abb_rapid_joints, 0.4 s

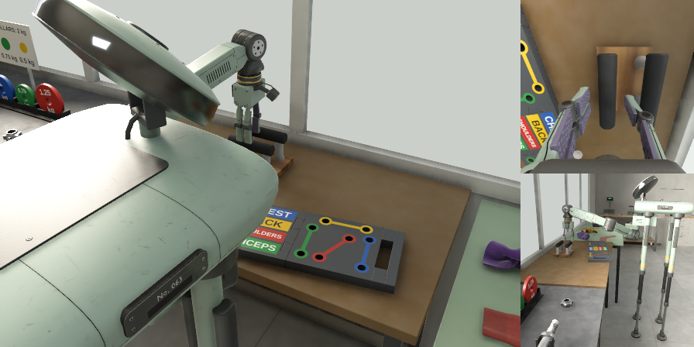R joints -66 108 80 73 75 105 73, 740 267 137, 0 0 -100, 99 11 0, 53. Torso joints 566. Base. Camera -262 -488 791, 69 49 -53, 58 -81 -1
MoveAbsJ [-66.3,108.4,79.8,73.3,74.7,104.7,73.4], vmax, fine, tool0;
g_MoveTo 53.0;
Set_torso [565.7];
Set_base [0.0,0.0,0.0];

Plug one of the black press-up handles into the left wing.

MoveAbsJ [-67.5,105.7,81.3,76.9,76.2,101.9,72.0], vmax, fine, tool0;
Set_base [0.0,-0.1,0.0];
